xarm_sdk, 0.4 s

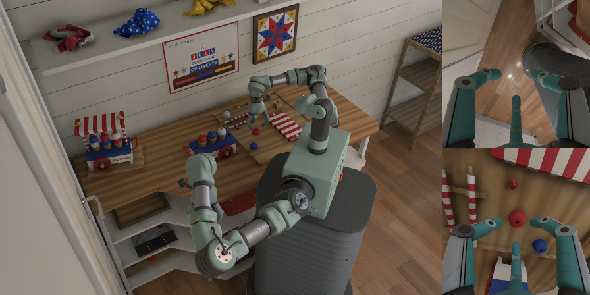R 422 -421 70, 0 0 -100, -62 78 0, 55, tips 0 -36 146, 31 18 146, -31 17 146. L 304 336 279, 0 0 -100, 42 -91 0, 60, tips 0 38 147, 33 -18 146, -33 -19 147. Base. Camera -162 1065 1395, 35 -64 -68, -90 -44 -4
right.set_servo_cartesian([422.3, -420.8, 69.9, 179.8, -0.1, -141.4])
right.set_gripper_position(331)
right.move_thumb(0.0, -35.8, 146.0)
right.move_index(30.9, 17.8, 146.5)
right.move_middle(-31.0, 17.4, 146.2)
left.set_servo_cartesian([303.7, 335.7, 278.5, 179.9, -0.1, 25.1])
left.set_gripper_position(357)
left.move_thumb(0.0, 38.0, 146.8)
left.move_index(32.8, -18.4, 146.2)
left.move_middle(-32.6, -19.0, 146.7)
base.move(0.0, 0.0, 0.0)

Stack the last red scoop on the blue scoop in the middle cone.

right.set_servo_cartesian([421.1, -422.6, 54.9, 179.9, 0.0, -141.2])
right.set_gripper_position(332)
right.move_thumb(0.0, -35.9, 146.0)
right.move_index(30.9, 17.9, 146.4)
right.move_middle(-31.2, 17.4, 146.1)
left.set_servo_cartesian([303.7, 335.9, 278.5, 179.9, 0.0, 25.1])
left.set_gripper_position(358)
left.move_thumb(0.0, 38.3, 146.0)
left.move_index(33.2, -18.5, 146.3)
left.move_middle(-32.8, -18.5, 146.3)
